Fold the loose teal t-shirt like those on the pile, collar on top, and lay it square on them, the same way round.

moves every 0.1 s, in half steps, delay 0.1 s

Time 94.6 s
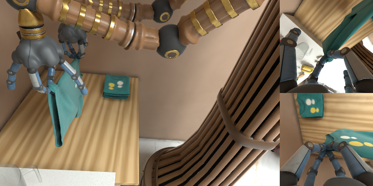C539 R437616461500599517432512428005t500487676i513498675m498511675r486502676e537555479 L440599372500600499497501600003t500515675i616500677m500493672r384500677e538556396

R479498500501500502500 L479500497
R479500500 L478500496
R482502500 L480502496501500502500
R483502499 L483502496
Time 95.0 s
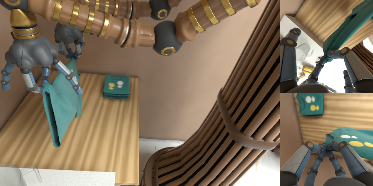C539 R432617461500598518432513428005t500487676i513498675m498511675r486502676e533551478 L435600372501600500497500600003t500515675i616500677m500493672r384500677e534554396

R487504498 L486504496
R489504499 L489504496
R493506501 L494508500
R501508502 L500510500
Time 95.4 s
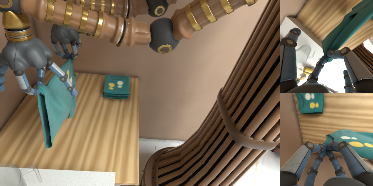C539 R428618461499598518432513428005t500487676i513498675m498511675r486502676e530548477 L431601371500600500497500600003t500515675i616500677m500493672r384500677e531552395

R506512500 L504512499
R508514501 L507514499
R511518501 L511518501
R515522502 L516522500
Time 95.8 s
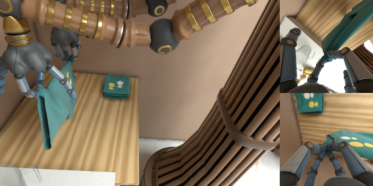C539 R429621461499598518432513428005t500487676i513498675m498511675r486502676e531549477 L432605371500600500497500600003t500515675i616500677m500493672r384500677e533553394

R518526503 L518524500
R523528501 L523528501
R534532502 L534532502
R547536502 L545536500
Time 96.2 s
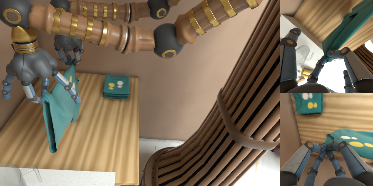C539 R433628461499598518432512428005t500487676i513498675m498511675r486502676e536553478 L436611371500600500497500600003t500515675i616500677m500493672r384500677e538558394

R555540502 L557540501
R561542503 L562542504
R565544504 L564544503
R564544503 L562544501500500500500
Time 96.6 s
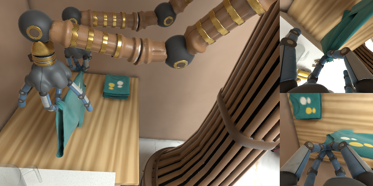C539 R445637462499598518432512428005t500487676i513498675m498511675r486502676e548563479 L448620372500600500497500600003t500515675i616500677m500493672r384500677e552567391

R559542501501500502500 L559542501
R555540502500500503500 L555540502
R554540504500500506500 L552540502
R551540503500500506500 L551540500
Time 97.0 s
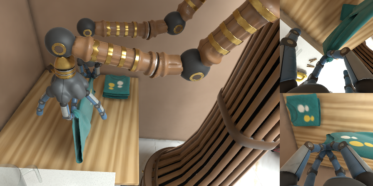C539 R457646462497598517432511428005t500487676i513498675m498511675r486502676e561571480 L460630372499600500497500600003t500515675i616500677m500493672r384500677e565574386

R552540502500500506500 L551538500
R551538500498498507500 L549538502
R552538502501498507500 L551538500
R549538502501500507500 L551538500
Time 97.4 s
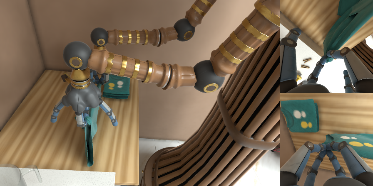C539 R468655462492598516432507427005t500487676i513498675m498511675r486502676e575577480 L470638372499600500497500600003t500515675i616500677m500493672r384500677e576579377

R549538502498500507500 L549538502
R548538503498498507500 L549538502
R548536503501498507500 L547536502
R547536502501500507500 L545536500
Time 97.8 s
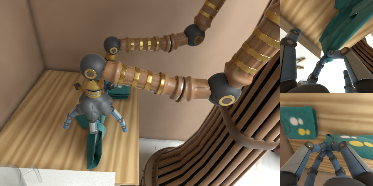C539 R478664463487598516432503427005t500487676i513498675m498511675r486502676e588580478 L481647372499600499497501600003t500515675i616500677m500493672r384500677e586582366

R545534503498500507500 L547536502
R545534503498498507500 L545534503
R544534501501498507500 L544534501
R541532501501500507500 L542532503
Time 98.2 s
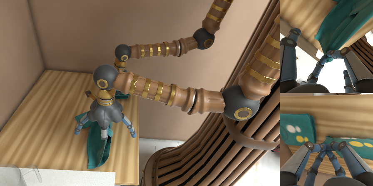C539 R487672463483597515433499426005t500487676i513498675m498511675r486502676e600582477 L490655373499600499497501600003t500515675i616500677m500493672r384500677e594583353

R541530501498500507500 L541532501e520496450
R541530501500498506500 L540530500
R540530503500498506500 L538528501
R538528504500500506500 L538528501
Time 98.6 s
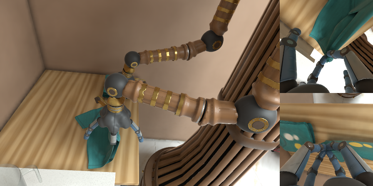C539 R495678463478596515433496426005t500487676i513498675m498511675r486502676e610583475 L498662373500600499497501600003t500515675i616500677m500493672r384500677e599582342

R535528504500500506500 L534526502
R534526502500500506500 L533524501
R531524502500498506500 L531524502
R531522502500498506500 L531524502
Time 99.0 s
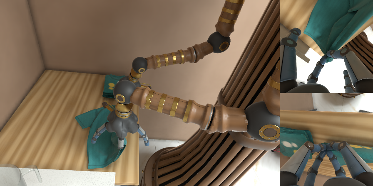C539 R503685463474596514434493426005t500487676i513498675m498511675r486502676e618583474 L505668373500600500496500600003t500515675i616500677m500493672r384500677e602581336

R530522503500500506500 L528520502
R528520502498500504500 L527518500
R525518502498500504500 L525518502
R524518503501500504500 L524518503e505496482
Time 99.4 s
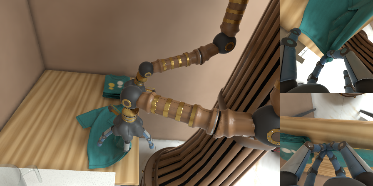C539 R508689463471595513434490425005t500487676i513498675m498511675r486502676e624582472 L511673373500600500497500600003t500515675i616500677m500493672r384500677e605580333

R521516503501500504500 L521514500
R517512501 L518512500
R513508499498500501500 L510506502
hold
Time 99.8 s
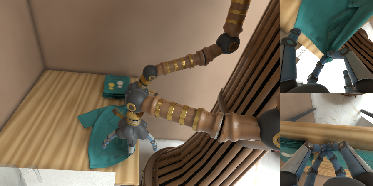C539 R512693464469594513435489425005t500487676i513498675m498511675r486502676e627582472 L515676373500600500497500600003t500515675i616500677m500493672r384500677e606579330

L503498500
hold
hold
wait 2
R490486501500500497500 L490486501
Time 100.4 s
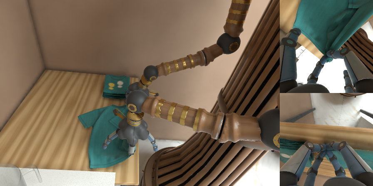C539 R512693463469594513435489425005t500487676i513497675m498511675r486502676e627582472 L515676373500600500497500600003t500515675i616500677m500493672r384500677e606579330

R477474501500500494500 L477474501
R466466501502500493500 L469466501
R463462500501502492500 L463462500
R457458500501502489500 L459460499
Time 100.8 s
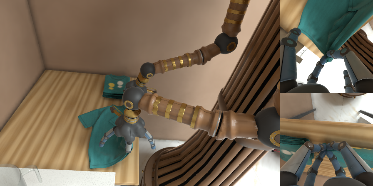C539 R507687463473595514434492425005t500487676i513497675m498511675r486502676e620582473 L510671373500600500497500600003t500515675i615500677m500493672r384500677e603580334

R456456499501502489500 L457456500
R455454500502502487500 L455454500e470508542
R453454498502500487500 L451452498
R449452500502500487500 L448452501
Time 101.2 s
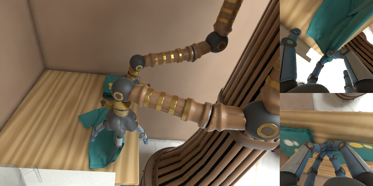C539 R497678463481597515432498426005t500487676i513497675m498511675r486502676e607583476 L499661373500600500497500600003t500515675i615500677m500493672r384500677e598582344

R449450500501502486500 L446450499
R448450501501502486500 L443450499
R446450499501502486500 L442450500
R446452499501502486500 L439452500
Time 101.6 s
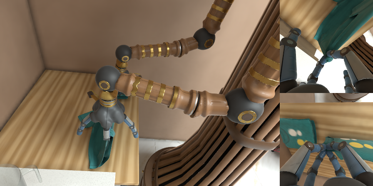C539 R486668463491598517432506427005t500487676i513497675m498511675r486502676e590581478 L487651373500600501497499600003t500515675i615500677m500493672r384500677e589582362

R448452498501502486500 L439452500
R451454498 L441454499
R452454500500502497500 L441454499
R456456499 L441456499
